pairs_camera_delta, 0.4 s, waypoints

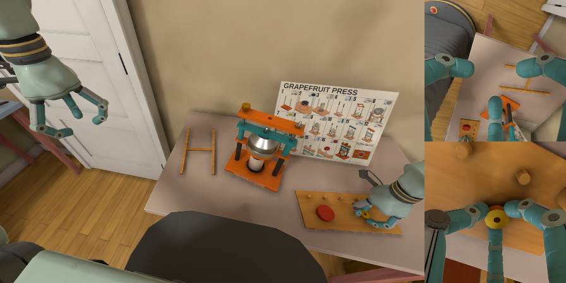R 510 242 564, 0 68 73, 98 14 -13, 23, tips 0 -17 146, 18 10 146, -18 10 146. L -301 -40 393, 0 68 74, -63 -57 53, 50, tips 0 33 133, 28 -16 134, -28 -16 134. Base. Camera 600, 0 -68 -73

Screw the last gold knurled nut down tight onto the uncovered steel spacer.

R: position x=-2 y=+0 z=+0 grip=-15 thumb thumb_x=+0 thumb_y=+12 thumb_z=-6 index index_x=-15 index_y=-9 index_z=-8 middle middle_x=+16 middle_y=-10 middle_z=-9 | L: position x=+0 y=+0 z=+0 rotation rx=+0.0 ry=+0.1 rz=-0.1 grip=+1 thumb thumb_x=+0 thumb_y=+0 thumb_z=+0 index index_x=+0 index_y=+0 index_z=+0 middle middle_x=+0 middle_y=+0 middle_z=+0 | base forward=+0 left=+0 turn_left=+0.0
